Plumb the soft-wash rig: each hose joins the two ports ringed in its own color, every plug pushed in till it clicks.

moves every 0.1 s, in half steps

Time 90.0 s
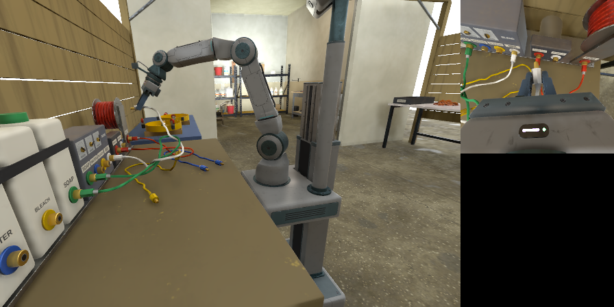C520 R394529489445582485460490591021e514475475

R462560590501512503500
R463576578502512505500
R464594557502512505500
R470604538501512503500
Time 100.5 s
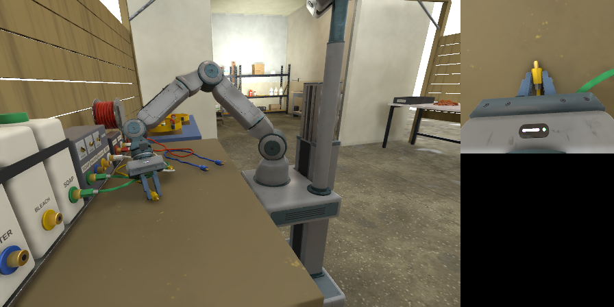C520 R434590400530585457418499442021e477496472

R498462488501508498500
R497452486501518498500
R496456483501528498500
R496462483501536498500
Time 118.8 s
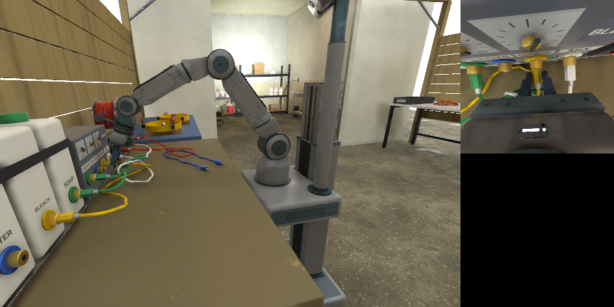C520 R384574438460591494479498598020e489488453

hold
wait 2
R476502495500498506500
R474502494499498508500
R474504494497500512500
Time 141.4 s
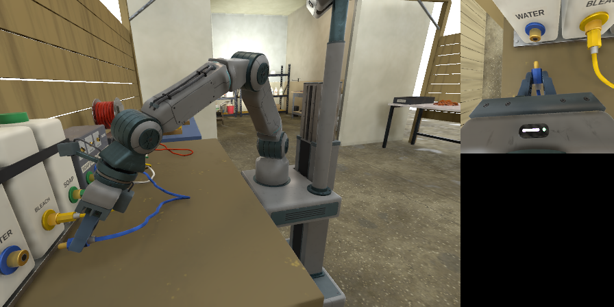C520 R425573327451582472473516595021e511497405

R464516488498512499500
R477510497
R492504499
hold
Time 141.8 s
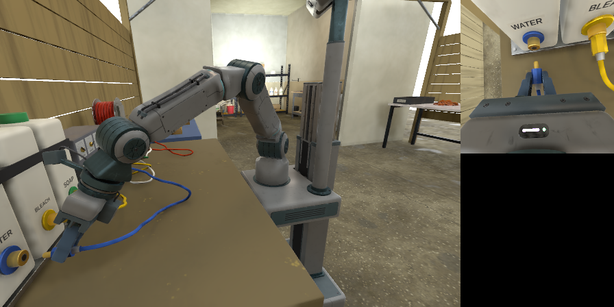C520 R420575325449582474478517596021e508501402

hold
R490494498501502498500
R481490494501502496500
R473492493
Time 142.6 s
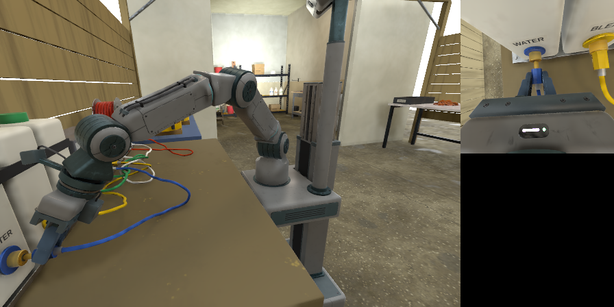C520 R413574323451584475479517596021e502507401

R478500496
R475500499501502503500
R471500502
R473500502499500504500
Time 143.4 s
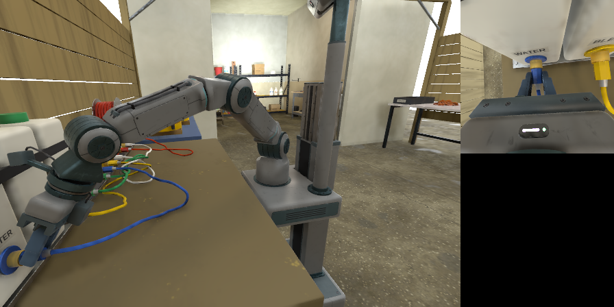C520 R409575322451583474478517596021e499510400

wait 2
R474500507499504502500
R469500507
R467502508500502506500
R467502508498502510500
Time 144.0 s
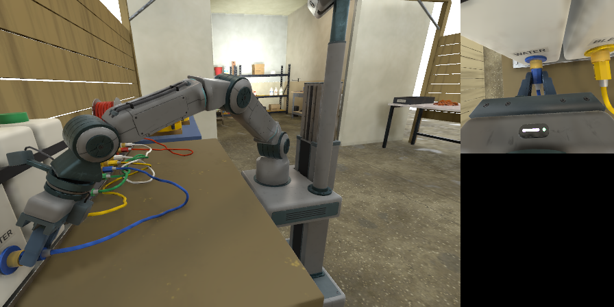C520 R409575322452584474478517596021e498510400

R476500506500502506500
R487500506501504503500
R496498505502504501500
R501498503501502498500
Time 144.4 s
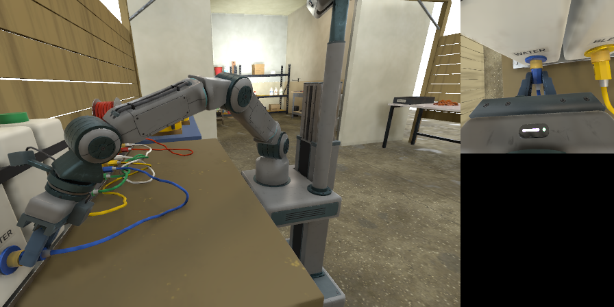C520 R409575322451583474479517596021e499509400

R503498503
R503498503
hold
R503498503
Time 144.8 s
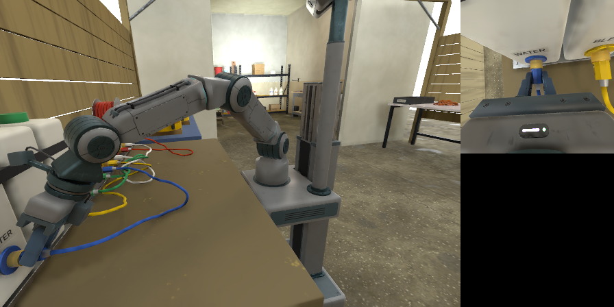C520 R409575322451583474479518596021e499509400

hold
R504500501502502501521
hold
R504498501
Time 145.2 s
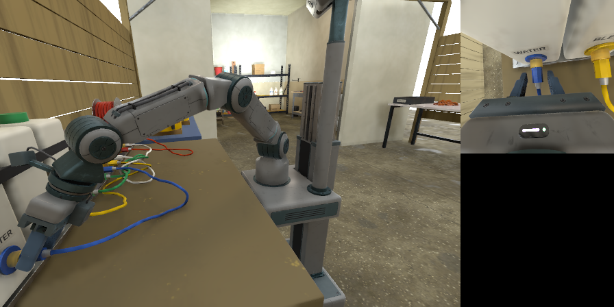C520 R410575322451583475479517596042e500509400

hold
R503490503
R511474504
R521454517
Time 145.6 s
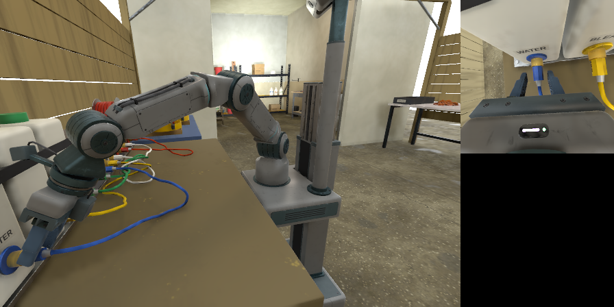C520 R411571323451583475479517596042e501508400

R531442532504500501500
R532440554507500503500
R531448573511500504500
R530456587512500507500
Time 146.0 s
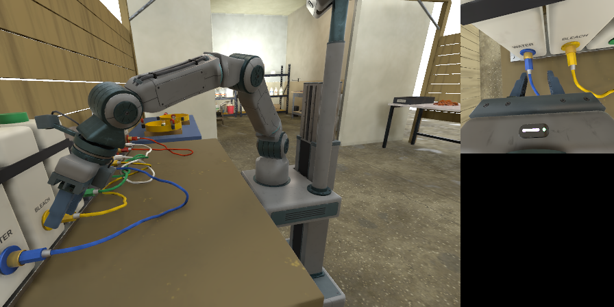C520 R418560334449583479479511597042e508497407

R528462593512500507500
R527468590512500507500
R522472584513500505500
R520476568511500504500
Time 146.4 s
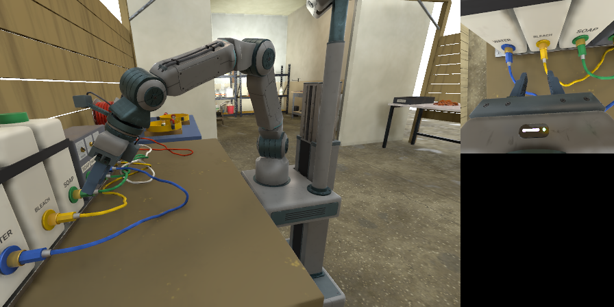C520 R423553352445582486478502598042e518486418

R513482553507500503500
R508490533504500501500
hold
R500498504
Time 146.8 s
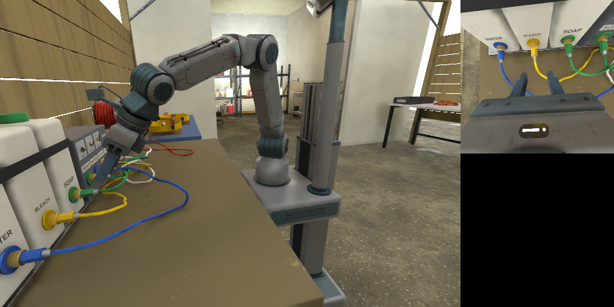C520 R424551358444582488478500598042e521482423

hold
hold
hold
hold
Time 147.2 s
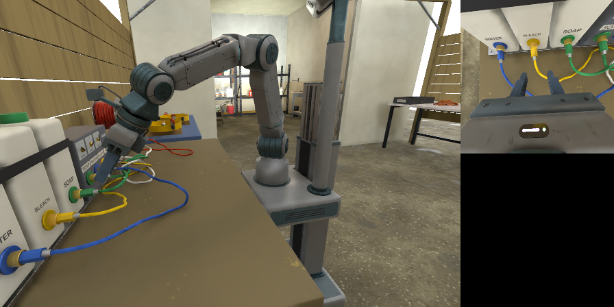C520 R424551358444582488478500598042e521482423

hold
hold
hold
hold
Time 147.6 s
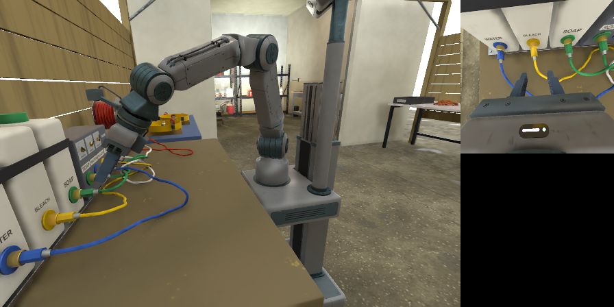C520 R424551358444582488478500598042e521482423

done
